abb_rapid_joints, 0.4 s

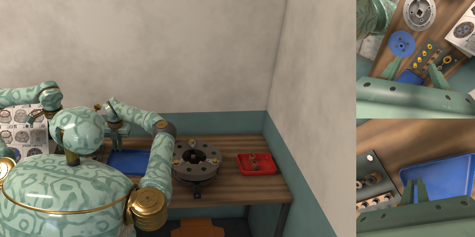R joints 117 -4 -99 67 -109 103 25, 560 66 53, 0 0 -100, 21 -98 0, 10. L joints 139 53 -81 131 -98 127 -12, 358 200 205, 0 0 -100, 77 64 0, 66. Torso joints 169. Base. Camera -513 -494 991, 81 22 -55, 27 -96 2
T_ROB_R: MoveAbsJ [117.5,-3.7,-98.5,66.8,-109.4,103.5,24.7], vmax, fine, tool0;
T_ROB_R: g_MoveTo 9.8;
T_ROB_L: MoveAbsJ [138.6,53.3,-81.3,131.2,-98.1,126.9,-11.8], vmax, fine, tool0;
T_ROB_L: g_MoveTo 66.5;
Set_torso [169.2];
Set_base [0.0,0.0,0.0];

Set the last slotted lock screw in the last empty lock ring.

T_ROB_R: MoveAbsJ [118.0,-3.7,-98.4,66.7,-109.0,104.0,24.1], vmax, fine, tool0;
T_ROB_R: g_MoveTo 7.0;
